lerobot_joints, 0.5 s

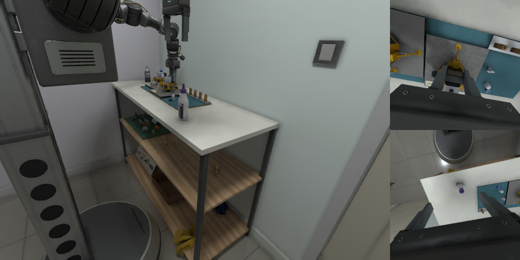R joints 154 7 -126 122 -34 41 -154, 380 -75 1161, 0 0 -100, 0 100 0, 110. L joints 102 30 -125 68 -68 20 -55, 624 365 921, -1 0 -100, -6 -100 0, 37. Torso joints 736. Camera -13 -721 1146, 55 71 -43, 80 -60 4
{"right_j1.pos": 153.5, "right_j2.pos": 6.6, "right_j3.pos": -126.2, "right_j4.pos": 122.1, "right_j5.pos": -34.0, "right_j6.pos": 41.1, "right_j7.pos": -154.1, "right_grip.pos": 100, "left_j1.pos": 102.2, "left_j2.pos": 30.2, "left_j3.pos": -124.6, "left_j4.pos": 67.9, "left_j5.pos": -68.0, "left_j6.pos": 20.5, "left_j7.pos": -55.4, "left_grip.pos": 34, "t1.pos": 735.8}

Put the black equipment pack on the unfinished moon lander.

{"right_j1.pos": 153.2, "right_j2.pos": 6.3, "right_j3.pos": -126.4, "right_j4.pos": 121.5, "right_j5.pos": -34.1, "right_j6.pos": 41.3, "right_j7.pos": -154.5, "right_grip.pos": 100, "left_j1.pos": 100.7, "left_j2.pos": 29.8, "left_j3.pos": -124.9, "left_j4.pos": 66.3, "left_j5.pos": -67.0, "left_j6.pos": 20.5, "left_j7.pos": -56.1, "left_grip.pos": 28, "t1.pos": 735.5}
